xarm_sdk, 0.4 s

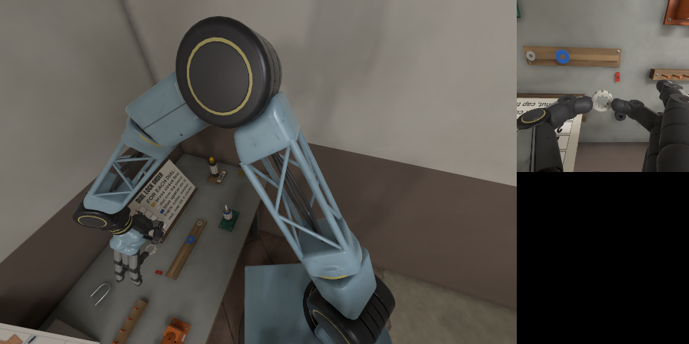R 263 567 129, -3 -2 -100, -93 38 2, 27, tips 0 -28 158, 30 96 176, 0 23 160, -30 108 171. Base. Camera 17 200 820, 64 -3 -76, -4 -100 0
arm.set_servo_cartesian([262.7, 567.5, 129.4, 178.7, -2.0, -112.2])
arm.set_gripper_position(153)
arm.move_thumb(0.0, -27.6, 158.0)
arm.move_index(30.3, 96.3, 175.8)
arm.move_middle(0.0, 23.1, 160.2)
arm.move_ring(-30.3, 107.7, 170.5)
base.move(0.0, 0.0, 0.0)

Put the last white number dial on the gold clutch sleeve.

arm.set_servo_cartesian([322.8, 464.0, 147.5, 178.9, -2.6, -112.8])
arm.set_gripper_position(69)
arm.move_thumb(0.0, -22.1, 155.8)
arm.move_index(30.3, 94.3, 176.8)
arm.move_middle(0.0, 14.8, 156.7)
arm.move_ring(-30.3, 107.8, 169.7)
base.move(-0.1, 0.0, 0.0)
